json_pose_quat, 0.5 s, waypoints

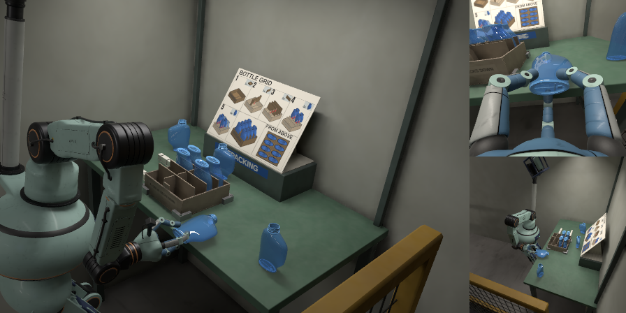R 198 -319 42, 100 1 -1, 0 -79 -61, 37, tips 0 -26 146, 22 12 145, -25 15 147. Base. Camera -447 -1148 805, 64 64 -43, 74 -67 10
{"arm": {"position": [0.198, -0.319, 0.042], "rotation": [0.228, -0.675, 0.227, -0.664], "gripper": 0.037, "thumb": [0.000, -0.026, 0.146], "index": [0.022, 0.012, 0.145], "middle": [-0.025, 0.015, 0.147]}, "base": [0.000, 0.000, 0.000]}

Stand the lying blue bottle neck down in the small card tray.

{"arm": {"position": [0.246, -0.295, 0.152], "rotation": [0.210, -0.724, 0.237, -0.612], "gripper": 0.022, "thumb": [0.000, -0.021, 0.145], "index": [0.019, 0.012, 0.145], "middle": [-0.018, 0.010, 0.143]}}
